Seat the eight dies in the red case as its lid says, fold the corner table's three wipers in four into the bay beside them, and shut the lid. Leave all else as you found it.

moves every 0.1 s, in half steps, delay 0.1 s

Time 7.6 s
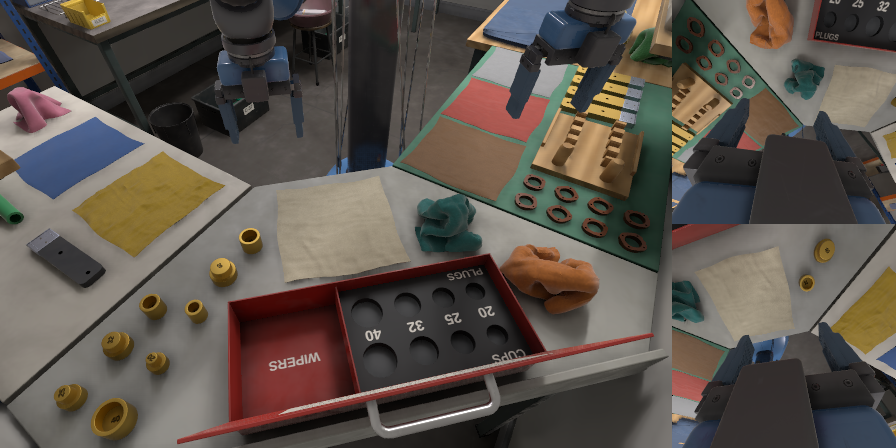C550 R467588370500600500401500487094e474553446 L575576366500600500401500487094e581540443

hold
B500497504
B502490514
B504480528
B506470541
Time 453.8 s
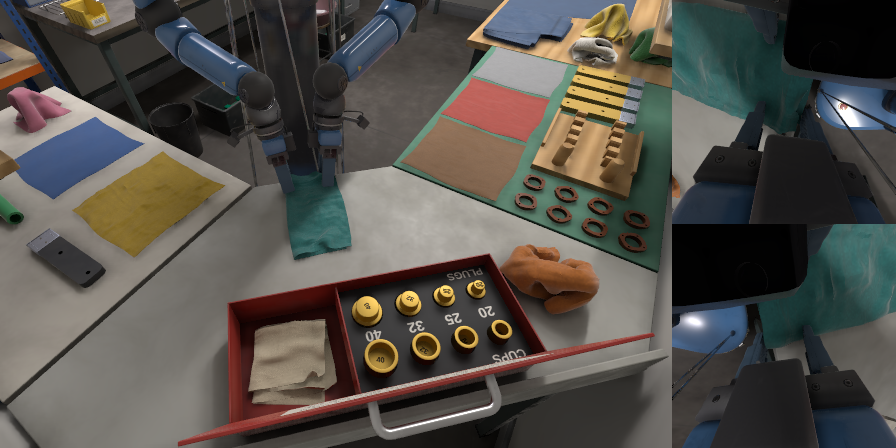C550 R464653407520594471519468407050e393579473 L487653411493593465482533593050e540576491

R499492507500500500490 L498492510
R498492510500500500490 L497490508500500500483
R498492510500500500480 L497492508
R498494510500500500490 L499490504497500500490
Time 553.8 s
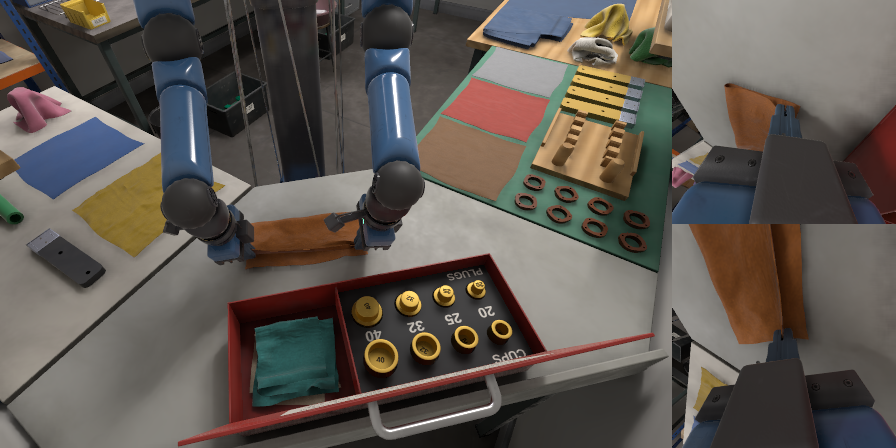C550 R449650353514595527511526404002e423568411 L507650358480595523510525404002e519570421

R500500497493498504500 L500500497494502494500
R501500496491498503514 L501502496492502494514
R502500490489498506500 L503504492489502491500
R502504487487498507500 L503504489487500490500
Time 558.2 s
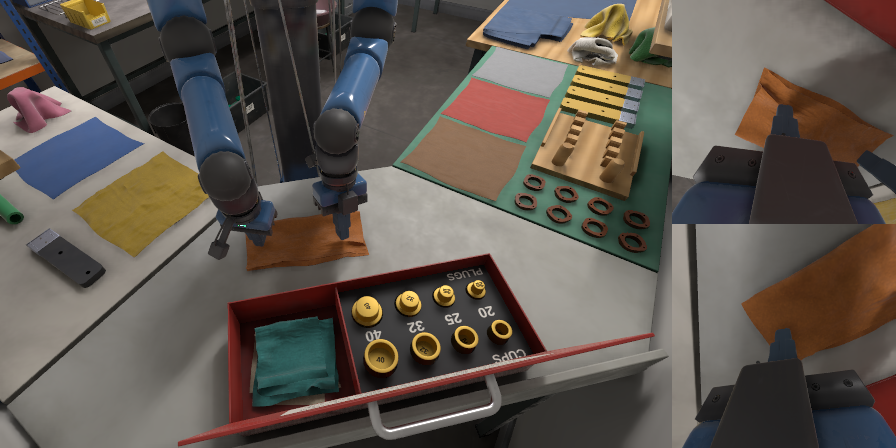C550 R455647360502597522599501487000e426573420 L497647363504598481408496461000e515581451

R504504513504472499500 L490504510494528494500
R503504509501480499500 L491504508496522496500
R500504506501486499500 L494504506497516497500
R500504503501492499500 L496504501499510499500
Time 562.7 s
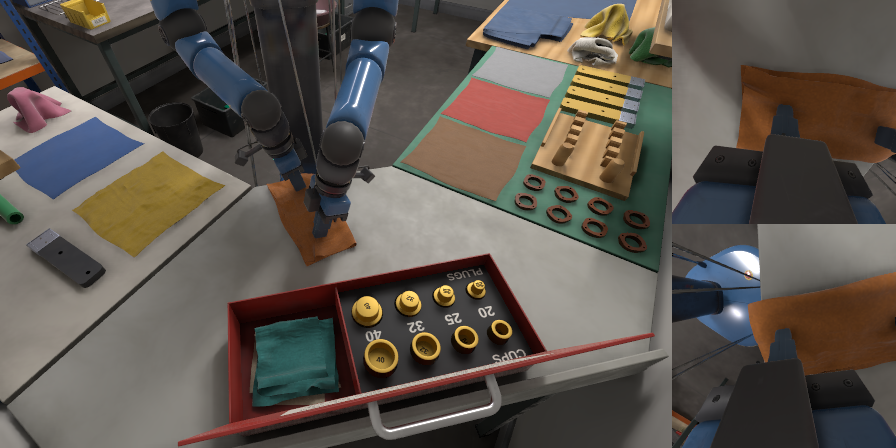C550 R473652405522597508537500407000e409582460 L484652367477597491464500593000e515580449

R515502516501520499500 L489502508500520500500
R514502514500520500500 L490502507500518500500
R514502511500516500500 L490502507500516500500
R510502507501510499500 L494502506500510500500
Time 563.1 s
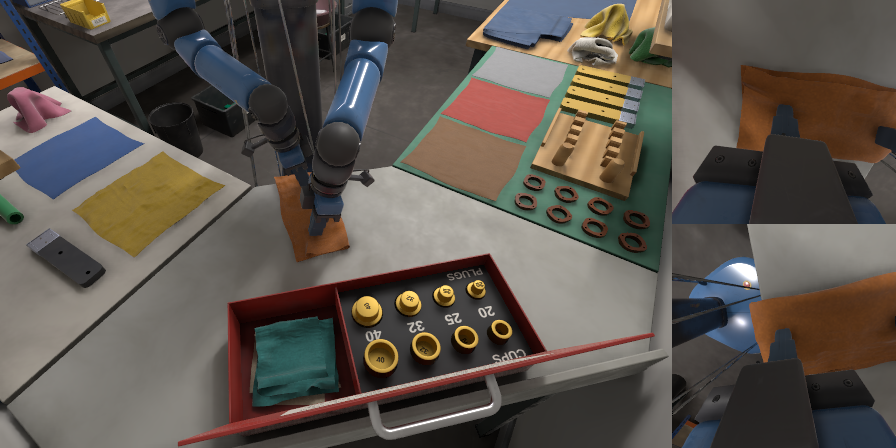C550 R476652408523597505522499403000e408582461 L482652369477597494478500597000e515580448

hold
hold
hold
R499502504 L499502504
R499500507501500501520 L499500507501500501520
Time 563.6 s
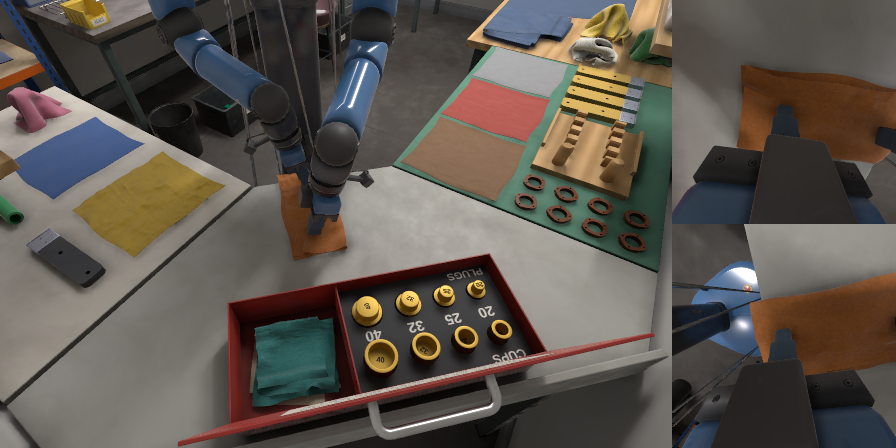C550 R477652408524597505519500402000e407582462 L482652369477597495481501598000e515580448

R499490507 L499492507
R499478501500500500540 L500482503500500500500
R494472500497500500540 L501474501
R489474503494500503540 L503474506499500499540
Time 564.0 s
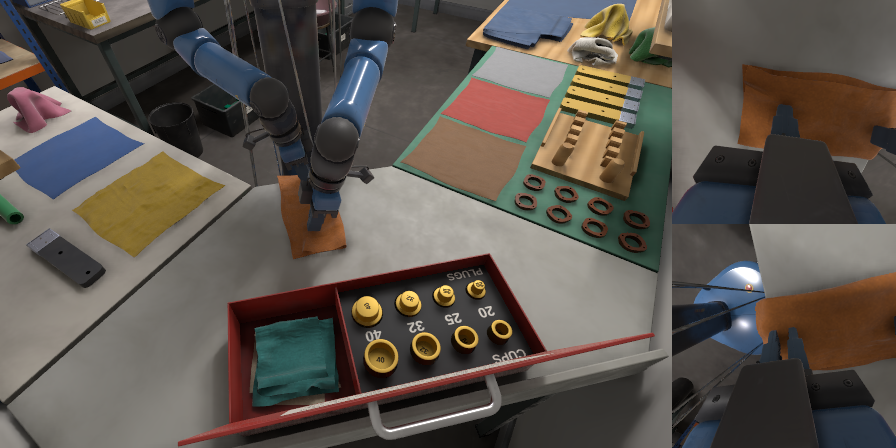C550 R476649409524597505519500402022e407582462 L481650370476597495481500598003e515580449

R483484503493500504539 L507480518497498494540
R479492504493500504500 L514488531494498491540
R477496505490500504500 L519492540493500490529
R477498505490500504500 L522494546492500489500
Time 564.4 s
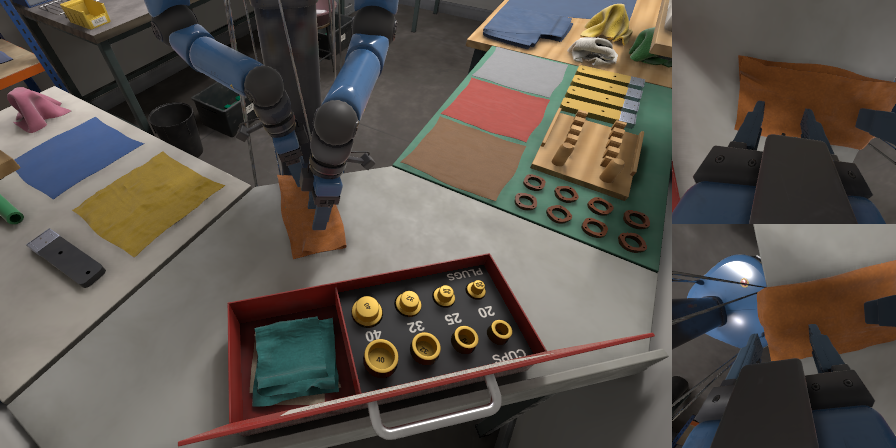C550 R472646410521598499519495402068e404581465 L484646375481598492480504598061e516581455

R477498503491500506500 L521496547492500489500
R477498503491500506500 L519498545493500490500
R479498504490502504500 L515498544493498490500
R479500504490502504500 L509498547493498490500
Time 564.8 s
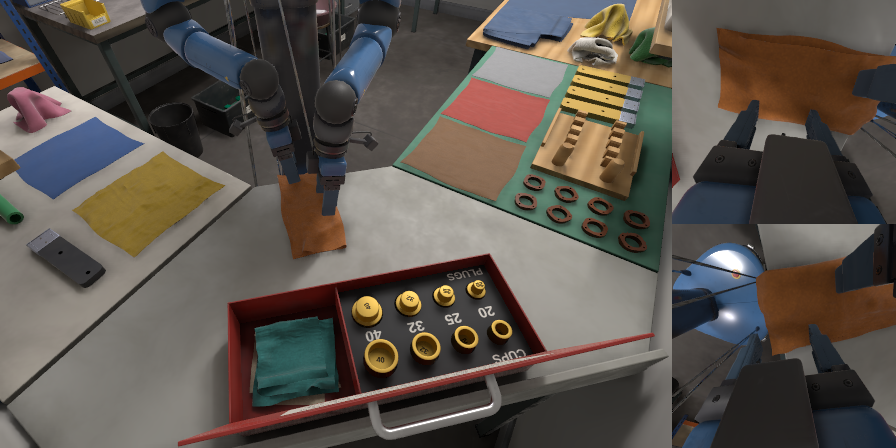C550 R467645411517598492520489403068e399580469 L488645385489598486481512597068e520582468

R482500504490500504500 L505498548492500491500
R484500504491500503500 L499500548492500494500
R490498504491500503500 L495502549492500497500
R491498506493500501500 L494502548492500497500
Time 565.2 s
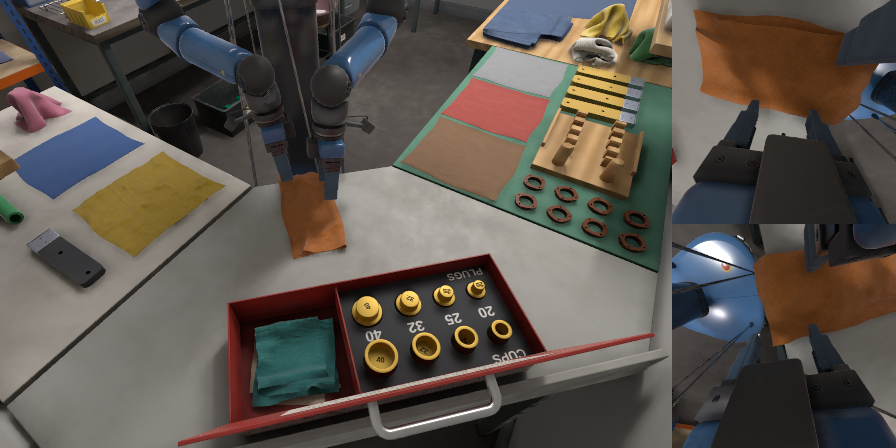C550 R463645411515598485519482403068e395579472 L489645396494598479481519596068e525581479

R493500504493500501500 L494500548492500497500
R494500503493502501500 L491502548492500497500
R496498504492502500500 L491502548492500497500
R499498504492500500500 L494502548494500497500
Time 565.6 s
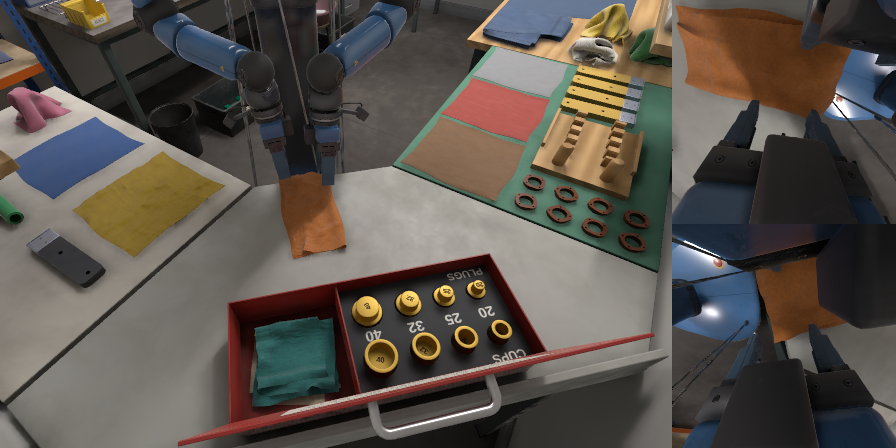C550 R462645412513597480519477404068e392578473 L488645407497596473481526595068e534578487

R501500504493500501500 L494500548494500497500
R500502506493500501500 L492502544493500499500
R500504506493500499500 L495508532493500499500
R500506503493500499500 L498514521
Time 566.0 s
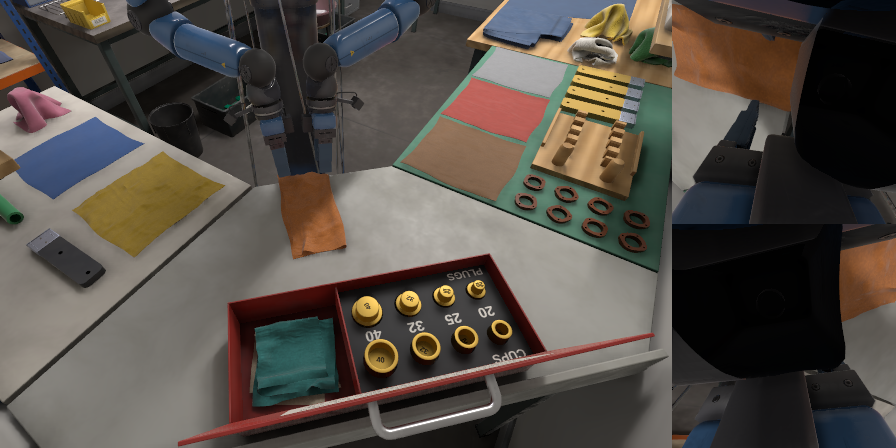C550 R462645414513596474519472406068e389578473 L486645417499595468482532593068e544575489

R500512503494500500500 L498518510
R500518503494500500500 L499520504500500500500
R500524503 L499522501
R500524500 L500522500
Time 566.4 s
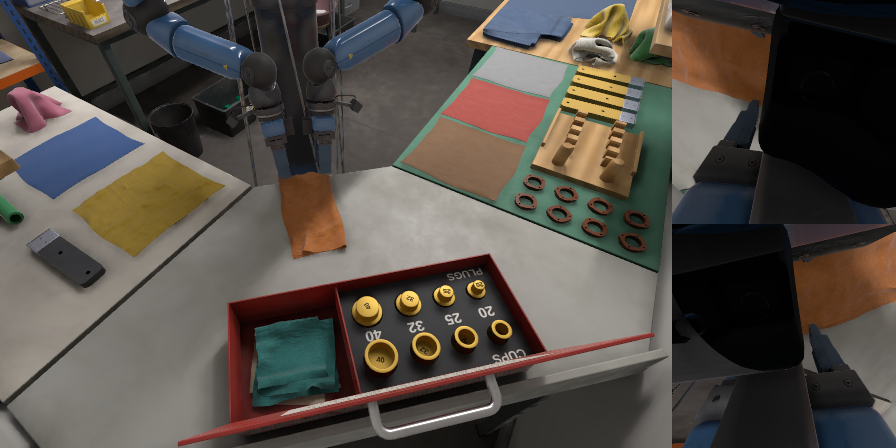C550 R462649414513594469519467407068e387577472 L486649419499594467482533593068e546575488

R500524500 L500520500
R500520500 L500518500
R500512500
hold
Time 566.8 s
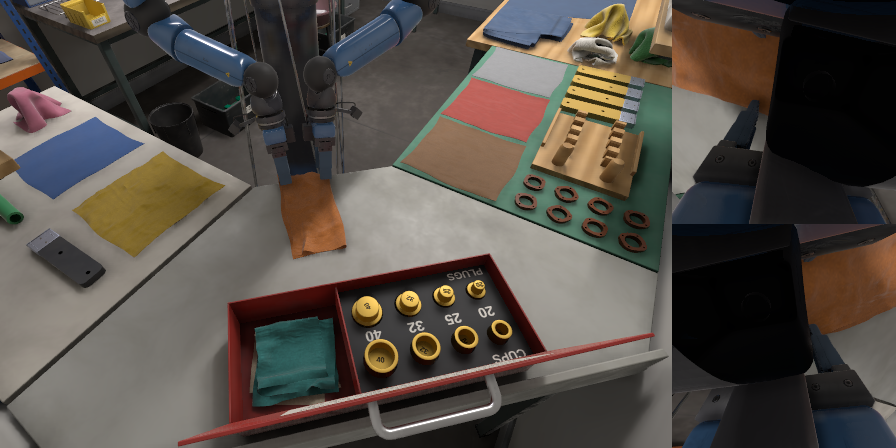C550 R462653414514594469519467407068e388577471 L486654419499594467482533593068e545575487

L500500500
hold
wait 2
R502502482500500500512 L504502484500500500512
R503504466500500500511 L506502469500500500510
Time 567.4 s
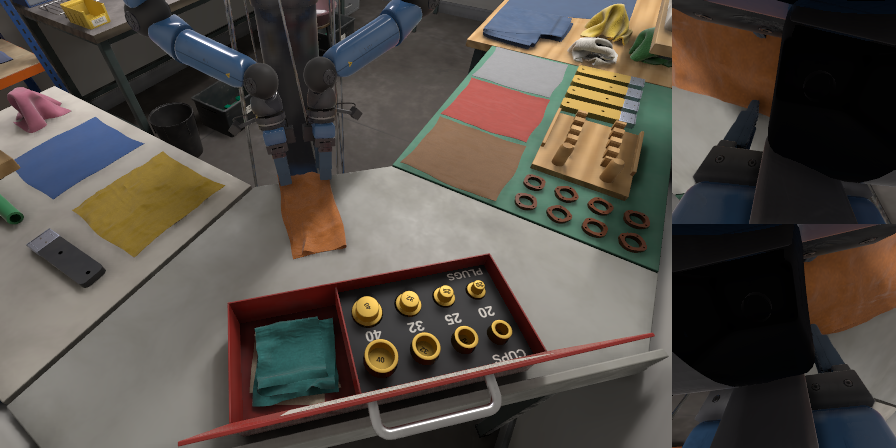C550 R462654414513594470519467407068e388577471 L486654418499594467482533593068e545575487

R503504463 L506502469
R505500470500500500505 L503500477
R503498480 L502496487500500500503
R502496487500500500478 L500492494500500500478
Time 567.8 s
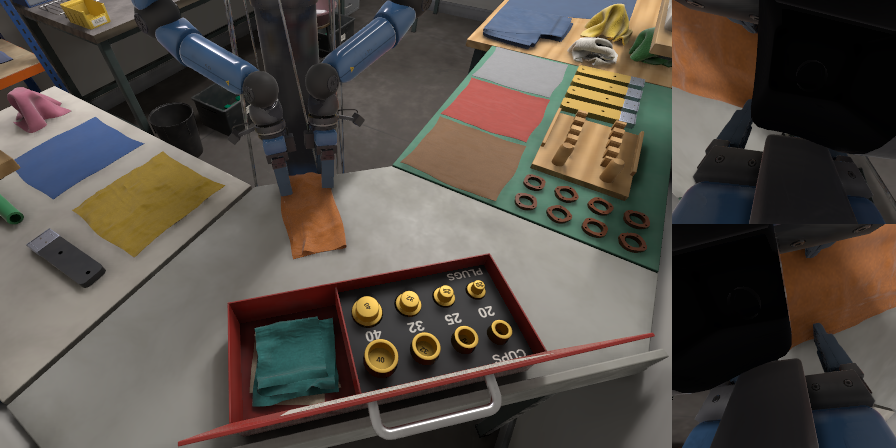C550 R463654406514594470519468407080e393579471 L487654412499594467482533593072e541576488

R500492497 L499490501
R499488507499500501461 L497488506499500499490
R497486511 L499486507499500499484
R496486513500500500470 L499488507500500500479
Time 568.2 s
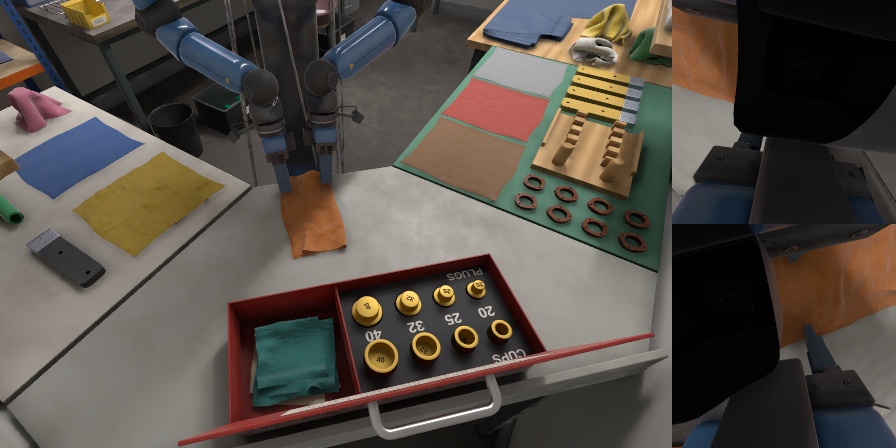C550 R463652407513594469519467407049e393579471 L487652413500594466482533593041e541576488

R497488511 L499490507
R498492510500500500485 L499492504500500500486
R499496507 L499498504
R499500507500500500488 L497502506500500500494
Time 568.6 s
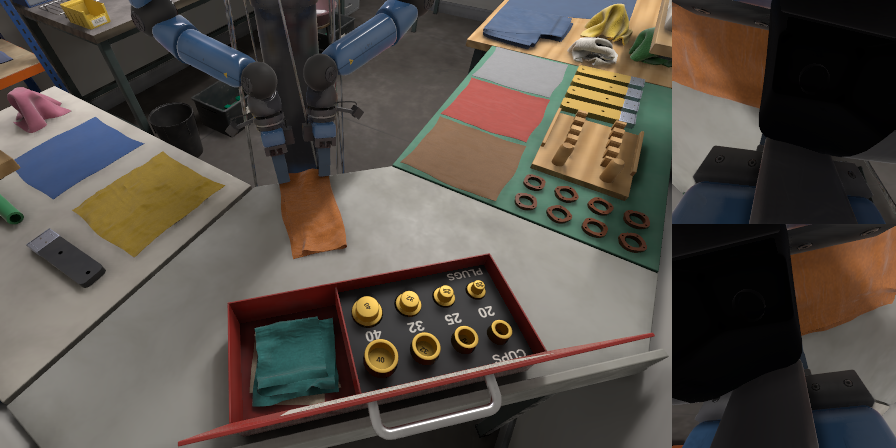C550 R462650409513594469519467407012e391578472 L486650414499594466482533593013e542576488

R499502507 L499504507500500500494
R499504507 L499504507
R497504506 L500502506
hold
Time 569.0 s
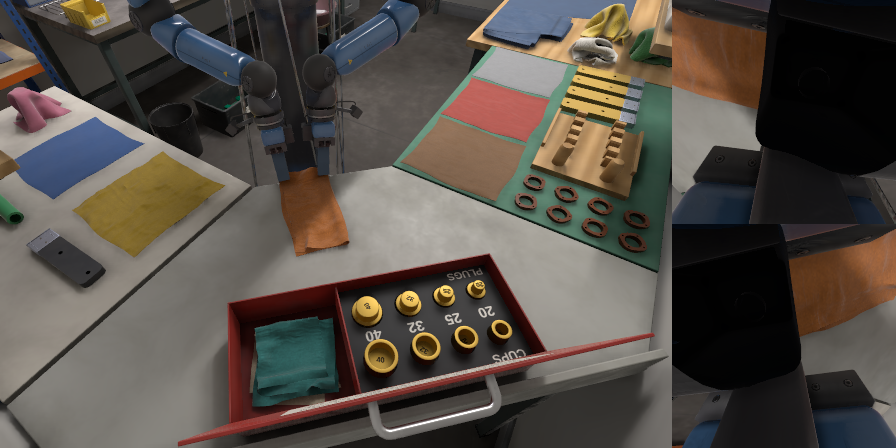C550 R462651410513594469519467407003e390578472 L486651415499594466482533593007e543576487

hold
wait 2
R500490494501502501500 L501488493
R503476486500502503500 L503476486500500503500
R506464477499502504500 L504464479
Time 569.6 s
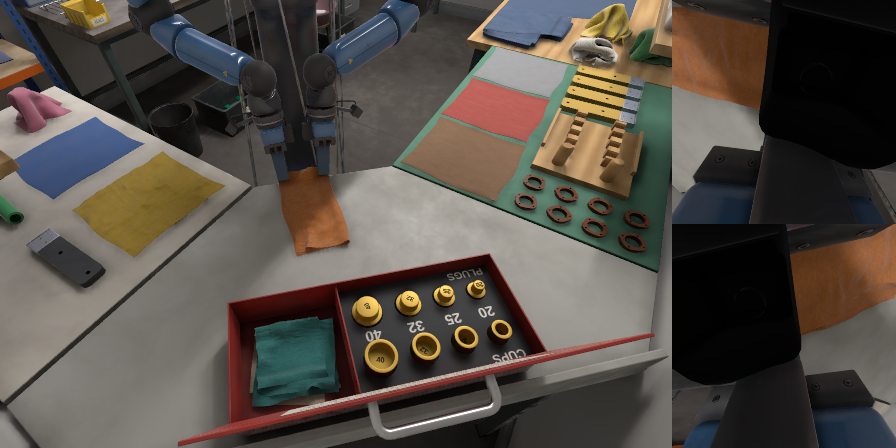C550 R462650410513594469518467407003e390578472 L486650415500594466482533593007e543576488

R509456472499502504500 L506458475
R509456466 L506458466
R509462461500500503500 L509464461
R509468455 L509470458
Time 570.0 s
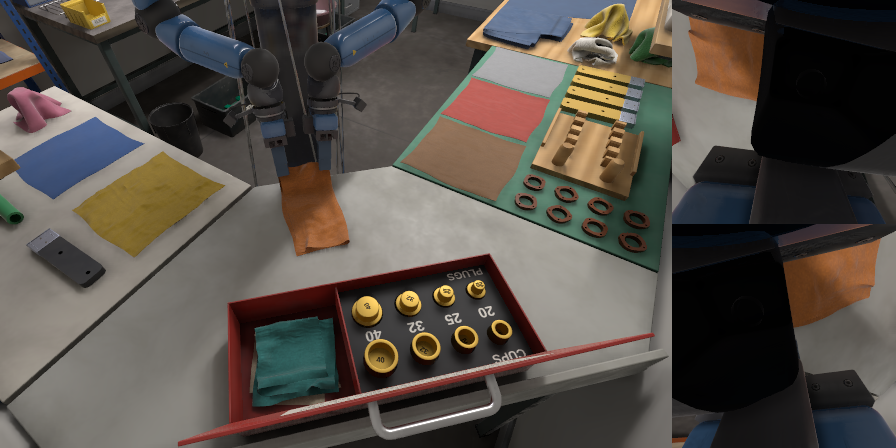C550 R463641404510594469518467407003e394579471 L487641409498594466481533593007e540576489

R512474452 L510474453501500501500
R512480449503500500500 L509480452504500501500
R512484449507500501500 L509486452508500500500
R512490452514500503500 L509492455513500502500
